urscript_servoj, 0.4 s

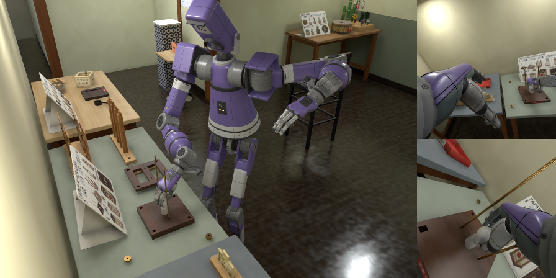R joints 40 12 -60 86 -19 -76 61, 494 -38 96, 19 -23 -95, 98 -3 21, 36, tips 16 22 125, 24 73 125, 6 73 125, -10 40 66. L joints 86 125 -67 119 140 -51 -23, 288 400 490, 17 -38 -91, -95 20 -26, 96, tips 15 12 123, 21 -106 124, 4 -106 125, -13 -107 122. Torso joints 519. Base. Camera 1375 747 1095, -73 -45 -51, -52 85 -2
servoj([0.7004, 0.2180, -1.0503, 1.5043, -0.3262, -1.3296, 1.0562]) # right
rq_move(159) # right
set_thumb([0.016, 0.022, 0.125]) # right
set_index([0.024, 0.073, 0.125]) # right
set_middle([0.006, 0.073, 0.125]) # right
set_ring([-0.010, 0.040, 0.066]) # right
servoj([1.5028, 2.1748, -1.1638, 2.0784, 2.4373, -0.8828, -0.4034]) # left
rq_move(0) # left
set_thumb([0.015, 0.012, 0.123]) # left
set_index([0.021, -0.106, 0.124]) # left
set_middle([0.004, -0.106, 0.125]) # left
set_ring([-0.013, -0.107, 0.122]) # left
set_torso([0.519])
set_base([0.000, 0.000, 0.0000])

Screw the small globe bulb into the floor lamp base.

servoj([0.6977, 0.1434, -1.0171, 1.4348, -0.3832, -1.4197, 1.1351]) # right
rq_move(208) # right
set_thumb([0.018, 0.053, 0.115]) # right
set_index([0.022, 0.058, 0.122]) # right
set_middle([0.006, 0.058, 0.120]) # right
set_ring([-0.010, 0.040, 0.061]) # right
set_base([0.000, 0.000, 0.0001])
